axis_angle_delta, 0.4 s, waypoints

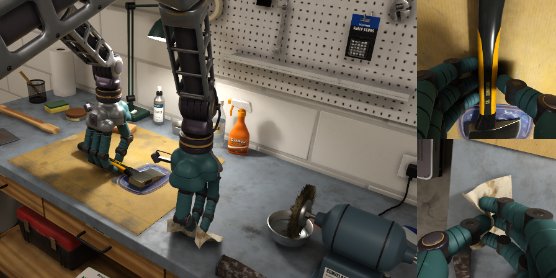R 721 -151 69, 0 1 -100, 98 21 0, 0, tips 0 -6 227, 37 -1 229, 0 20 236, -37 1 229. L 860 301 37, 0 0 -100, 100 0 0, 28, tips 0 32 231, 37 -25 234, 0 -25 234, -37 -25 234. Camera -5 -649 755, 76 48 -44, 56 -83 6

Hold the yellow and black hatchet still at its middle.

right position: 1.5 2.8 6.8; rotation: -0.17 0.98 0.10 0.4; thumb: 0.0 1.7 -0.8; index: 0.0 -0.1 0.0; middle: 0.0 -2.2 -0.8; ring: 0.0 -0.1 0.0
left position: 0.0 0.0 0.0; rotation: 0.55 -0.75 0.36 0.1; gripper: 1.4; thumb: 0.0 -1.0 -0.3; index: 0.0 0.5 -0.2; middle: 0.0 0.6 -0.2; ring: 0.0 0.6 -0.2
